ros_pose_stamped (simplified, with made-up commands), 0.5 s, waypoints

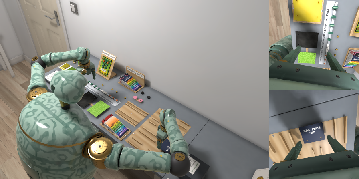R 480 -320 39, -1 -1 -100, -100 0 1, 88. L 463 306 161, 1 0 -100, 99 -16 1, 88. Base. Camera -183 -674 1096, 56 49 -67, 66 -75 0
right_pose: {position: {x: 0.4804, y: -0.3199, z: 0.0394}, orientation: {x: 0.708, y: -0.706, z: 0.001, w: 0.005}}
right_gripper: {position: 0.0876}
left_pose: {position: {x: 0.4625, y: 0.3062, z: 0.1610}, orientation: {x: 0.760, y: 0.650, z: 0.004, w: 0.000}}
left_gripper: {position: 0.0876}
base: {forward: 0.0000, left: 0.0000, turn_left: 0.000}

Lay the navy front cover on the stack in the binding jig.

right_pose: {position: {x: 0.4812, y: -0.3199, z: 0.0209}, orientation: {x: 0.708, y: -0.706, z: 0.001, w: 0.004}}
left_pose: {position: {x: 0.4626, y: 0.3064, z: 0.1609}, orientation: {x: 0.760, y: 0.650, z: 0.004, w: 0.000}}
base: {forward: 0.0000, left: 0.0001, turn_left: 0.000}
